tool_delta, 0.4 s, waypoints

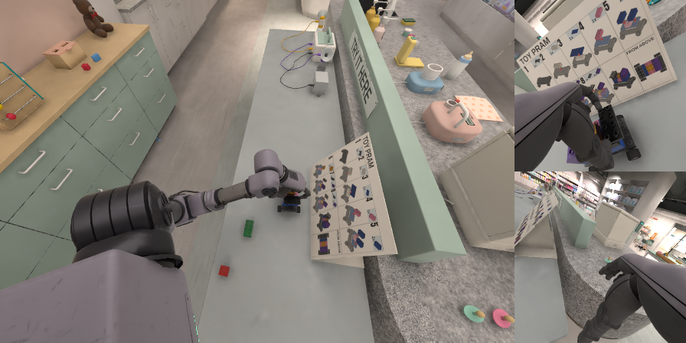R 345 578 -256, 1 96 26, 76 -18 63, 96, tips 15 -12 123, 26 105 124, 5 106 125, -16 106 122, -40 102 103. L 133 662 312, 0 100 -4, -100 -1 -8, 35, tips 14 -13 114, 24 -80 115, 5 -45 63, -12 -43 56, -28 -40 51. Base. Head 68 57. Camera 770, 0 84 54, 100 0 0

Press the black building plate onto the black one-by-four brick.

R500500500 L500501502500500500485t505477494i498522492m500500500r500500500l500500500 B500500500
